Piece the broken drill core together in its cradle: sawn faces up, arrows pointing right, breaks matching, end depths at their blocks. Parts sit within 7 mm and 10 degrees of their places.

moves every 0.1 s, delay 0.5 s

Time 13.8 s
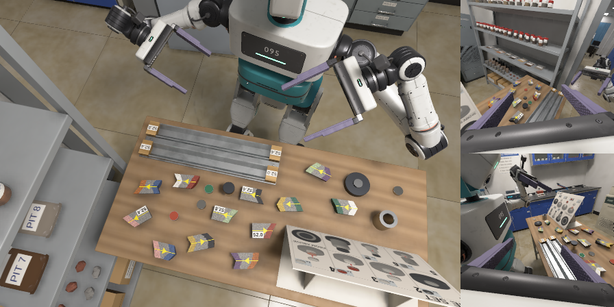C567 R469691396582540460448525418128e413722471 L533666345411539475462471588128e633701343

hold
R500497500 L500497500
R500491500e500491500 L500491500e500491500
R500483500e500483500 L500483500e500483500
R500477500e499477500 L500477500e499477499
R500475500e498476499 L500475500e499475498
R500478500e499478500 L500477500e500477499
R500481500e500481500 L500481500e500481500
R500482500e501482500 L500482500e500482500
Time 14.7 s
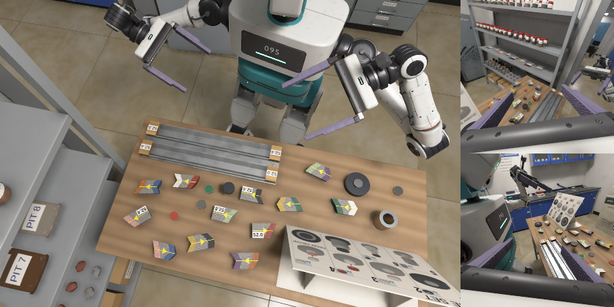C567 R469688396582540460448525418128e413720470 L533663345411539475462471588128e633699343

R500483500e502484500 L500484500e501484501
R500489500e504489501 L500489500e502489503
Re503496501 L500496500
hold
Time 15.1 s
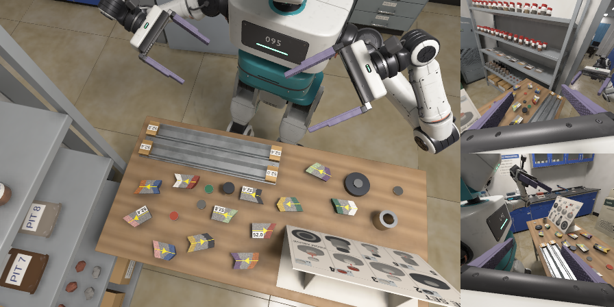C567 R469677396582540460448525418128e412710470 L533653346411539475462471588128e633689342

hold
hold
hold
B500500496
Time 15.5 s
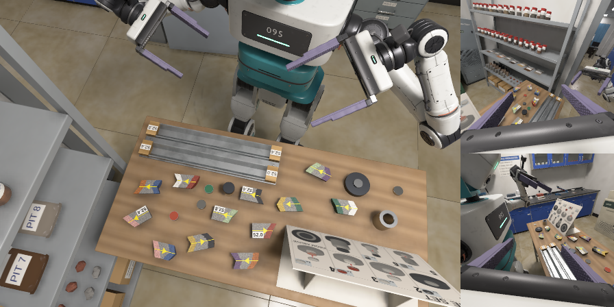C567 R469671396582540460448524418128e413703470 L533647346411539475462471588128e633682343

R500500500 B500500483
B500500465
R499500501 B500500451
L498500501 B500500447
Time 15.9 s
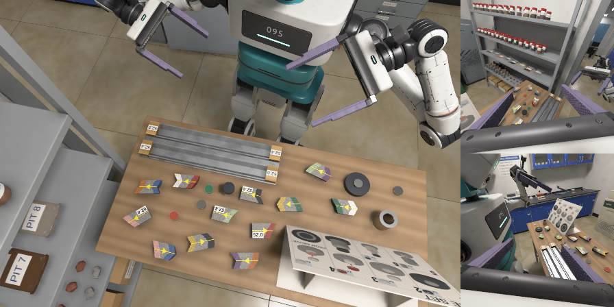C567 R469672396582540460448524418128e413703470 L533647346411539475462471588128e633682343

L499500500 B500500452
B500500465
B500500484
R501500499 L502500500
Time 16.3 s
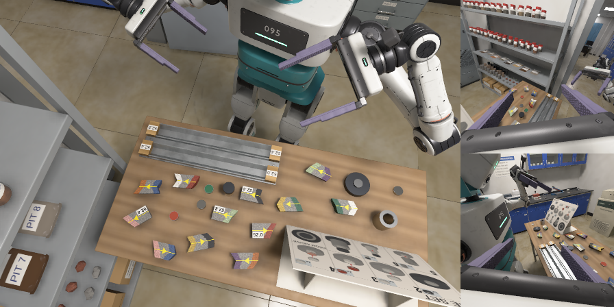C567 R466672401579540454442525422128e415703477 L526647346410538481469471590128e628682338

hold
hold
L499500500
hold
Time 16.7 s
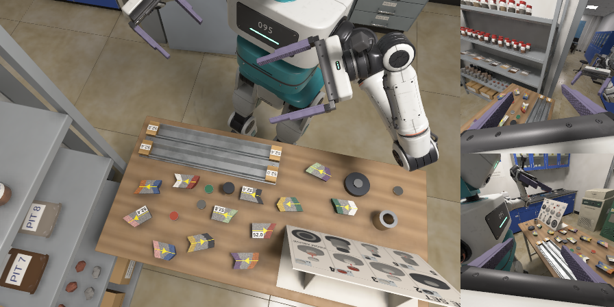C567 R461672411573540444433524430128e421703495 L513647349408539493481471594128e612682327

hold
L495508483500494499460
L489517466499487497460
L487523458499484496460
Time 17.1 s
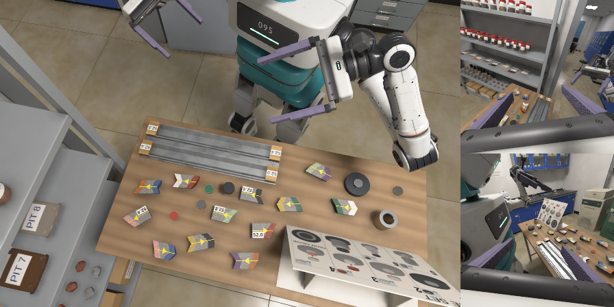C567 R461672411573540444433524430128e421703495 L514647349408539493480471594128e612682327

L488526456499482496500
L490528455499481496460
L491529455499481496476
L493529456500481496500
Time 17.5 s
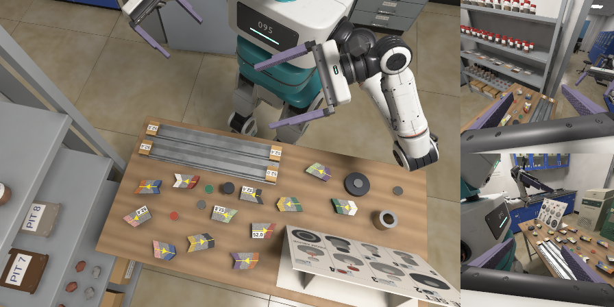C567 R461672411573540444433524430128e421703495 L512650344409540487474471592128e612682327

L494529458501481495500
L496529460501481495500
L497529461500481496500
L499528463501481496500
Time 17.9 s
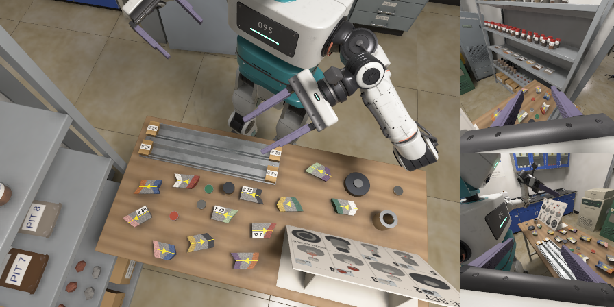C567 R461672411573540444433524430128e421703495 L508661324419545463449475582068e612683327

L500528466502481496500
L501527468502481496500
L502526470502481496500e482503496
L504525473502481497500e484495496
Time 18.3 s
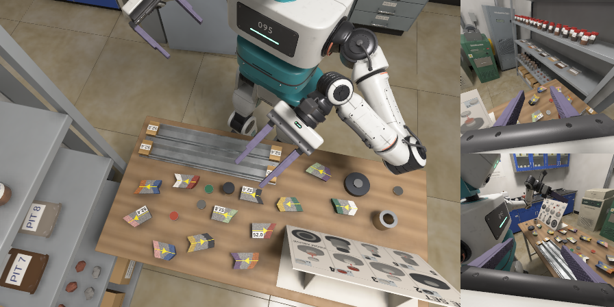C567 R461672411573540444433524430128e421703495 L505674306435551443427479565068e606686326

L505524476502482497500e486489495
L505523478503482497500e485488495
L506522480503482497500e484486495
L507521483503482498500e484484495
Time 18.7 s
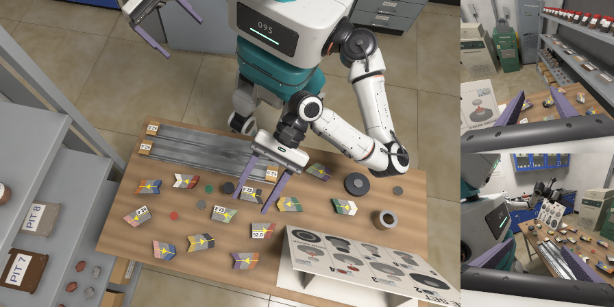C567 R461672411573540444433524430128e421703495 L506687291457556429410482540068e597689324

L508520485504482498500e482486496
L508519488504482498500e481486497
L507518491504482499500e481486498
L508516493504482499500e481488499
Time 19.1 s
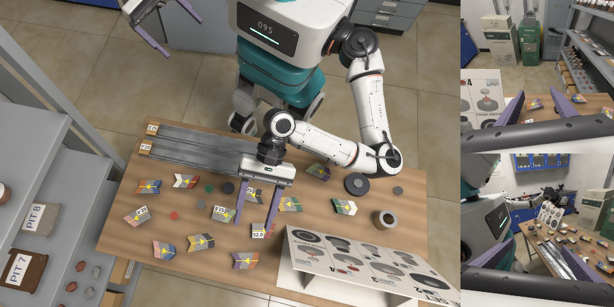C567 R461671411573540444433525430128e421703495 L508697280481561423402485513068e590686322

L508516495505483499500e480488500
L508516497505482499500e482485500
L508515499504482500500e481487501
L507514501504482501500e482489502
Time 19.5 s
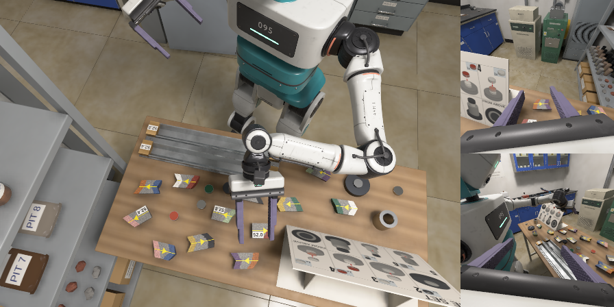C567 R461672411573540444433525430128e421703495 L511706274505565424402488484068e583679320

L507515503505482501500e483490503
Re501500500 L507516505504483501500e482491503
L506516506504483501500e482490503
L505516507504482502500e482493504
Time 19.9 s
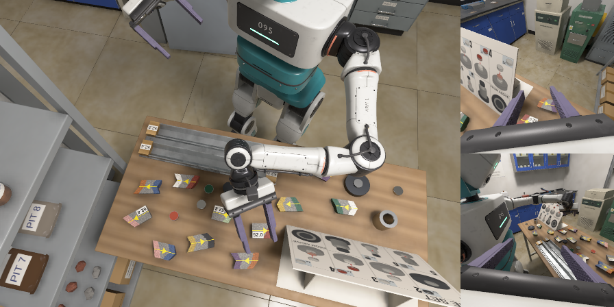C567 R461672411573540444433524430128e421703495 L515714272526570433410492456068e574673320

L504516509504482502500e483495504
Re500500500 L504517510504482502500e483495505
Re499501499 L503517511504482502500e484496506
L502517512503482503500e485501505
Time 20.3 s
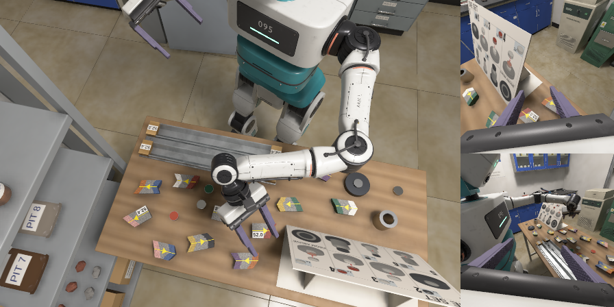C567 R461672411573540444433524430128e422703495 L518720274542574447426494433068e565669321

L501518512503482504500e488506504
L500520512503482504500
L499520512502483503500
L498518512502484503500
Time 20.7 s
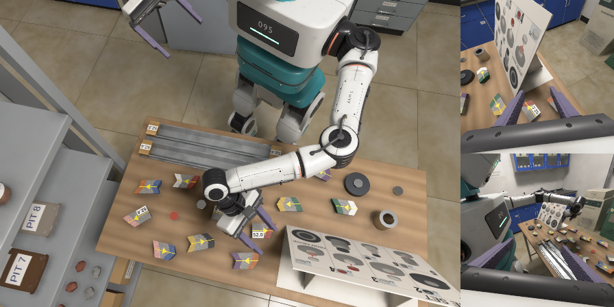C567 R461672411573540444433524430128e422703495 L520728278552578465448497415068e557666323

L498517511502485503500
L497515509501487503500
L497513507501490502500
L498507503500495501500
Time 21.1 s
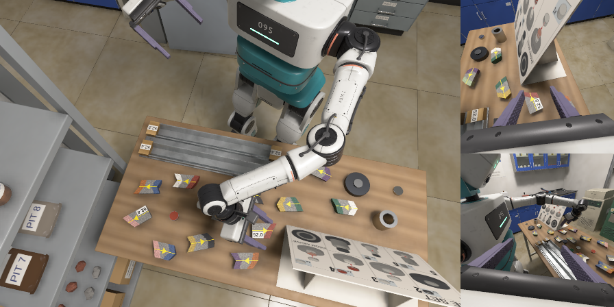C567 R461672411573540444433524430128e421703495 L520736283555582484474499403068e551668325

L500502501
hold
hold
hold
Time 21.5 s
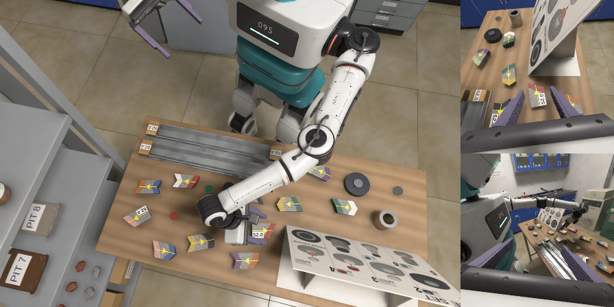C567 R461672411573540444433525430128e421703495 L519743288554584498496500400068e547674327

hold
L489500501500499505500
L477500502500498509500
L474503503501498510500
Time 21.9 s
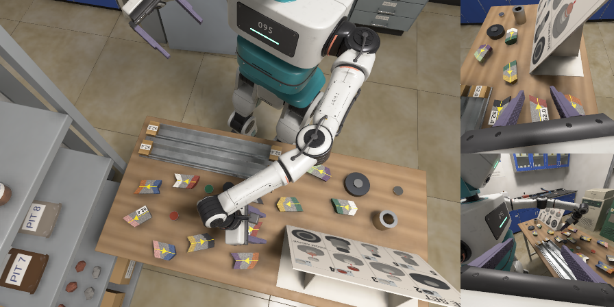C567 R461672411573540444433524430128e421703495 L519744288553585499498500400068e546675328

L477509503501499509500
L486514502
L496516500499500502500
L499515500
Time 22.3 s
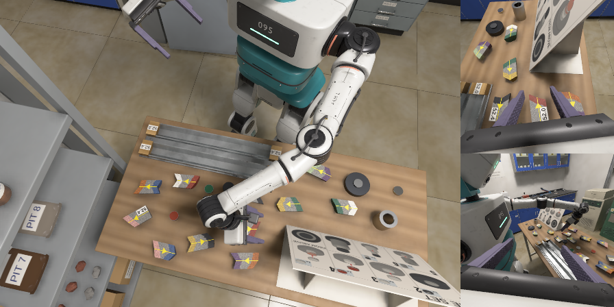C567 R461672411573540444433525430128e421703495 L516744288549587499499500400068e546674328

L500512500
L500508500
hold
L500501500
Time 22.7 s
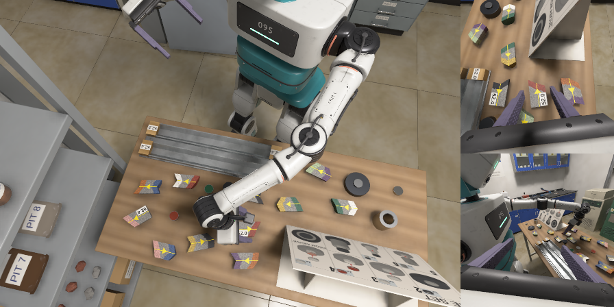C567 R461672411573540444433525430128e421703495 L508749290540592501501501400068e543675330

L500501500500500500467
hold
hold
hold
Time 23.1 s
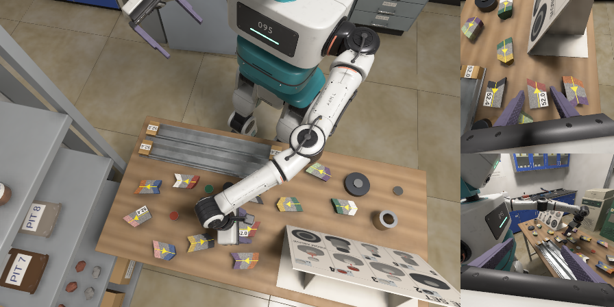C567 R461672411573540444433525430128e421703495 L508753289540592500501500400068e543678330

hold
hold
hold
hold
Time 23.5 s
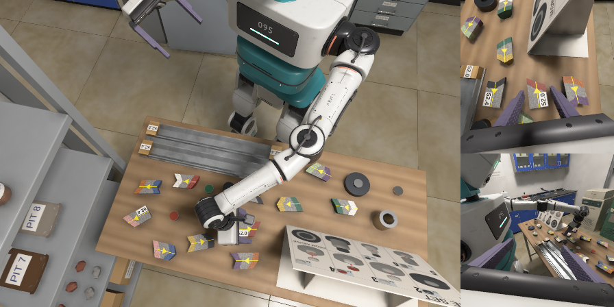C567 R461672411573540444433525430128e421703495 L508754289540592500501500400057e543678330

L500488500
L501478501500501500500
L503474504500507500500
L506476509501514500500
L509481511501518500500
L509487512501519500500
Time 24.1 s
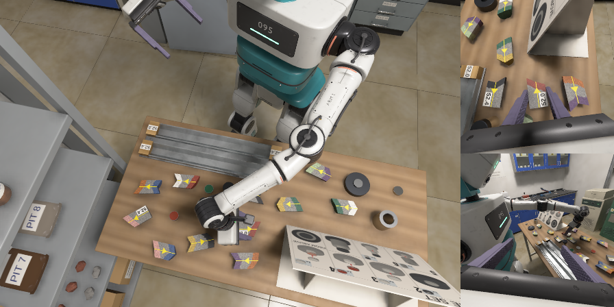C567 R461672411573540444433525430128e421703495 L508753289540592500500500400047e543678330

L508491512501519500500
L507493512500519500500
L506495512500520500500
L506497512501520500500
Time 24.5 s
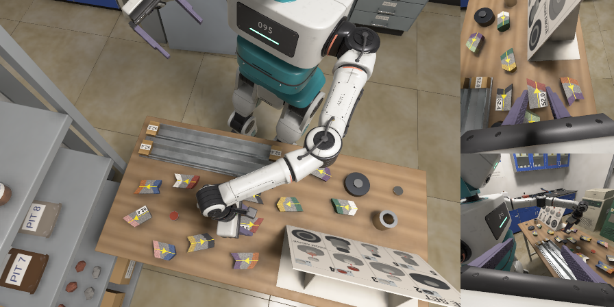C567 R461672411573540444433525430128e421703495 L510743292539592494486500401047e550673326

L506498512501519500500
L505498512501519500500
L504498512501519500500
L504498512501519500500
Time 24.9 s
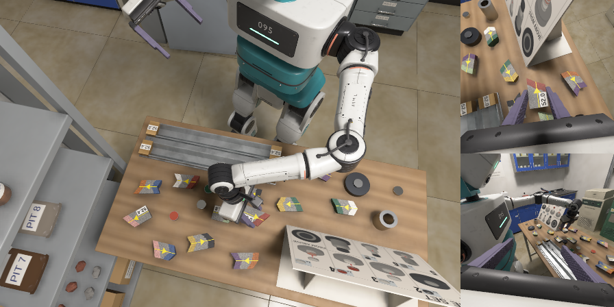C567 R461672411573540444433525430128e421703495 L513739297535592482457499410047e562669322

L504498511501519500500
L503499511501519500500
L503499512501519500500
L503499511500519500500
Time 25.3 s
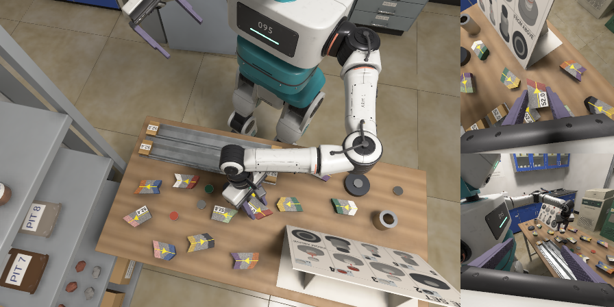C567 R461672411573540444433525430128e421703495 L515738302528592474432500427047e570668320

L502499511500519500500
L502500511501519500500
L501500511501519500500
L501500511500519500500e515496500
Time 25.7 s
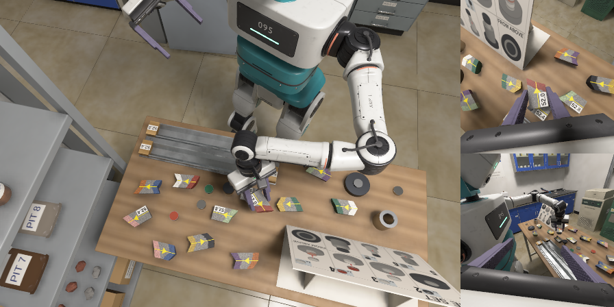C567 R461672411573540444433525430128e421703495 L517738307519593468413500451047e577667319

L500500511500520500500e514495501
L500500511500520500500
L500500510500519500500
L500500510500519500500
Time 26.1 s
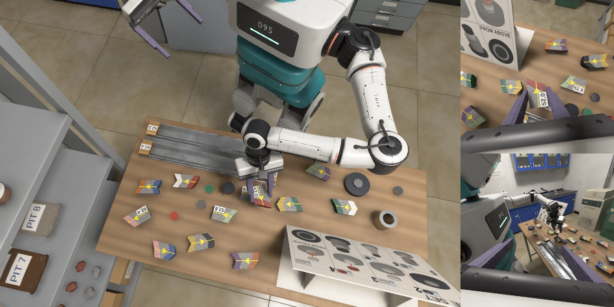C567 R461672411573540444433525430128e421703495 L518738312508593464402500479047e584666319

L500500510500519500500
L499501510500519500500
L498501510500520500500
L498500510500520500500
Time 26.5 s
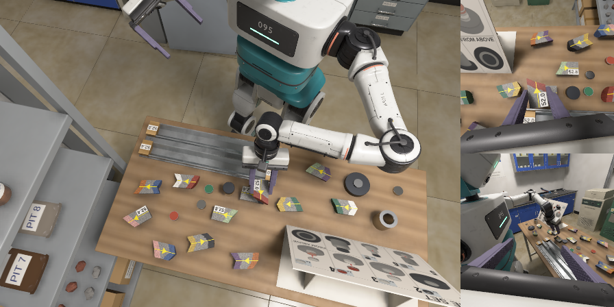C567 R461672411573540444433525430128e422703495 L518738317496593463400500509047e590665320

L499500510500519500500
L499501510500519500500
L498501510500519500500e514498503
L498501509500519501500e512497505
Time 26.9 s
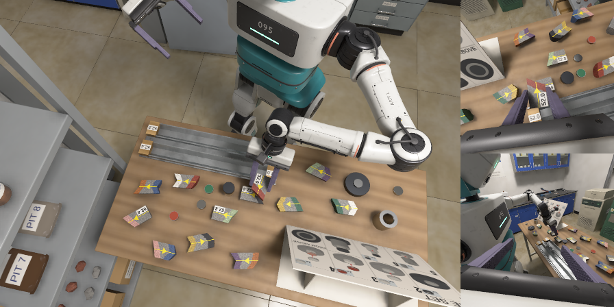C567 R461672411573540444433525430128e421703495 L517738322486593465408500538047e597666321

L498501509500520501500
L498501509499520501500
L497500509499519500500
L498501510500519500500
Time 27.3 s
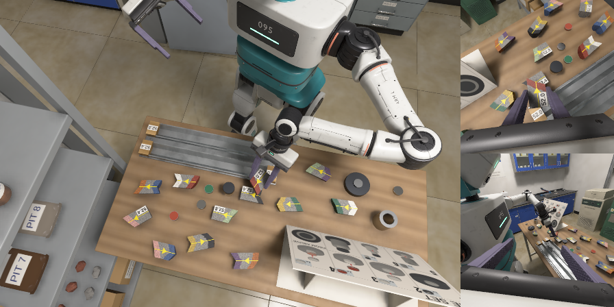C567 R461672411573540444433525430128e421703495 L517739326476593471423500564047e603666322

L498501509500519501500
L499502509500520501500
L499502509500520500500
L499501508500519500500e502497502
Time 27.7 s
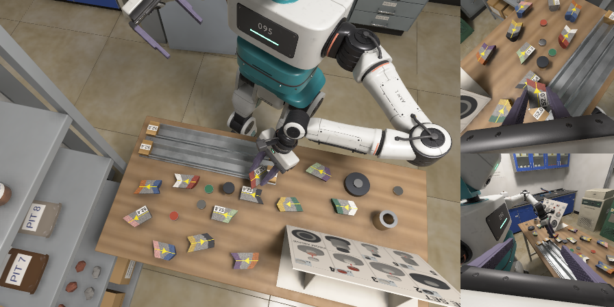C567 R461671411573540444433525430128e421703495 L515740330467592479446500584047e609666324

L498501508500519500500e502497500
Re501499500 L499502509500519501500e502499501
L500502508500518501500
L500501506499516500500
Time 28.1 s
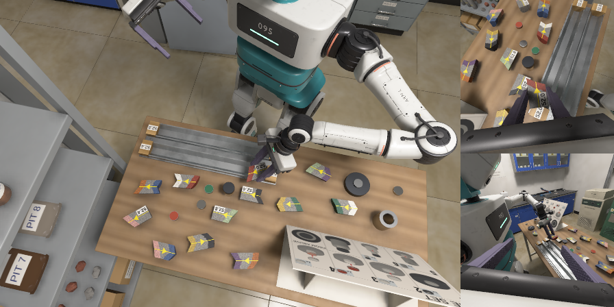C567 R461672411573540444433524430128e421703495 L515740334462592490474500597047e613667326

L500501506499513500500
L500501505500510500500
L500500502500506500500
L500500501
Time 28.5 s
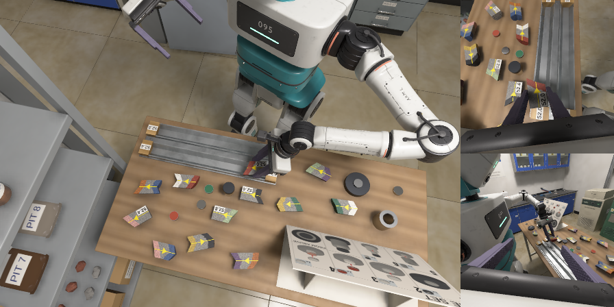C567 R461672411573540444433524430128e422703495 L514742338460592502503499600047e614666326

hold
hold
L500508501
L501517501
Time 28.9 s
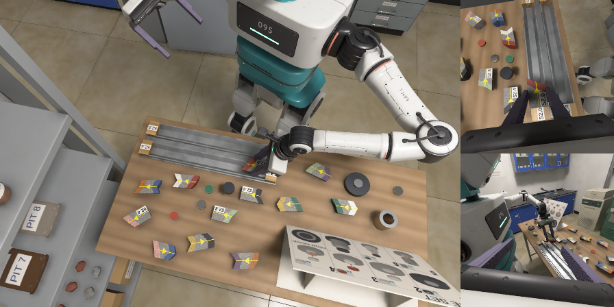C567 R461672411573540444433525430128e421703495 L514742340461592508521500598047e614666326

L502520500
L503517499
L503511499
L501506499500500500521
L500503500
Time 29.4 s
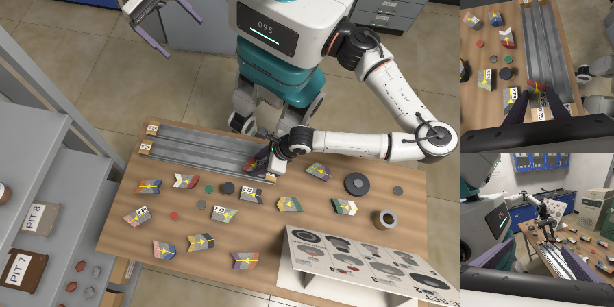C567 R461672411573540444433525430128e421703495 L514744340461592509522500598047e613667326

hold
hold
hold
hold
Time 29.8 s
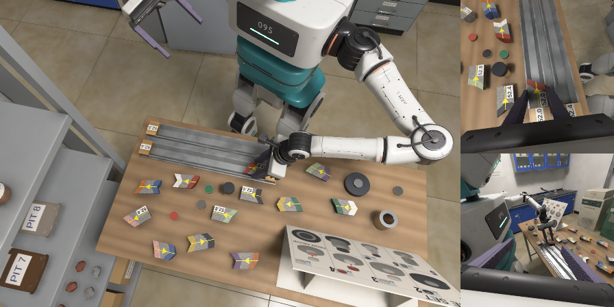C567 R461672411573540444433525430128e421703495 L515751340461592509522500598047e613670326

hold
hold
L499490499
L496480498500500501500
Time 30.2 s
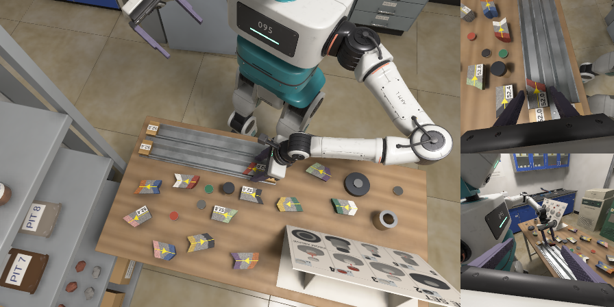C567 R461672411573540444433524430128e421703495 L515752340461592509522500598068e613670326

L483476493501500503500
L469478487502499504500e482492492
L458483482502498506500e473495489
L451489480501498508500e469499490
L449494481501498509500
L448498482502497509500
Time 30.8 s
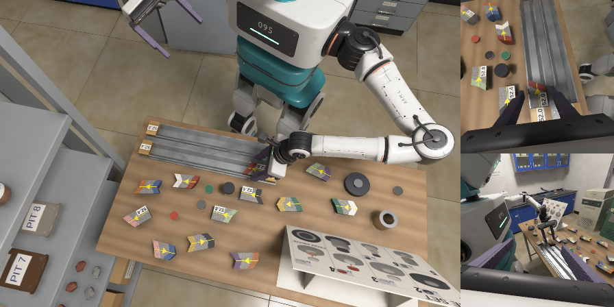C567 R461672411573540444433525430128e421703495 L514747340461592508522500598068e613669326

L447502484502497511500
L446505488501497512500
L447507496501496514500
L451507505502495516500
